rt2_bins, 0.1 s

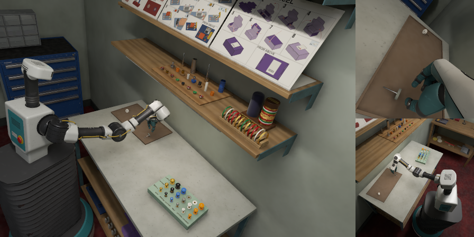R 645 -325 71, 0 0 -100, 34 94 0, 13, tips 15 27 125, 15 67 126, 7 44 74, -10 40 66, -21 40 59. Base. Camera -521 -1205 1189, 71 41 -57, 57 -81 13

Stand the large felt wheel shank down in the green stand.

0 126 128 124 128 128 128 214 128 126 128 128 131 128 128 128 128 128 128 128 128 128 128 128 128 128
